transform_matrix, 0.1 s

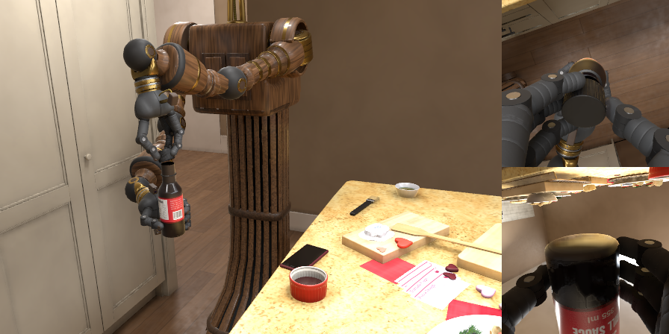R 742 136 141, 52 85 -8, -86 52 0, 52, tips 0 -36 144, 23 34 146, 0 33 146, -23 33 146. L 741 130 325, 5 23 -97, 93 -37 -4, 32, tips 0 24 144, 23 -9 146, 0 -25 146, -23 -12 147. Camera 1602 759 597, -87 -40 -29, -41 91 -3
right matrix: -0.046 -0.855 0.516 0.742 -0.072 0.518 0.852 0.136 -0.996 0.002 -0.085 0.141; gripper: 0.052; thumb: 0.000 -0.036 0.144; index: 0.023 0.034 0.146; middle: 0.000 0.033 0.146; ring: -0.023 0.033 0.146
left matrix: 0.371 0.927 0.049 0.741 0.899 -0.372 0.230 0.130 0.232 -0.041 -0.972 0.325; gripper: 0.032; thumb: 0.000 0.024 0.144; index: 0.023 -0.009 0.146; middle: 0.000 -0.025 0.146; ring: -0.023 -0.012 0.147

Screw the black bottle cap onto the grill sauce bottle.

right matrix: -0.045 -0.856 0.516 0.741 -0.072 0.518 0.853 0.136 -0.996 0.001 -0.085 0.142; gripper: 0.037; thumb: 0.000 -0.012 0.138; index: 0.023 0.019 0.143; middle: 0.000 0.018 0.143; ring: -0.023 0.019 0.143
left matrix: 0.371 0.927 0.050 0.740 0.899 -0.372 0.230 0.129 0.232 -0.041 -0.972 0.326; gripper: 0.017; thumb: 0.000 0.002 0.135; index: 0.023 0.000 0.142; middle: 0.000 -0.011 0.141; ring: -0.023 0.002 0.141
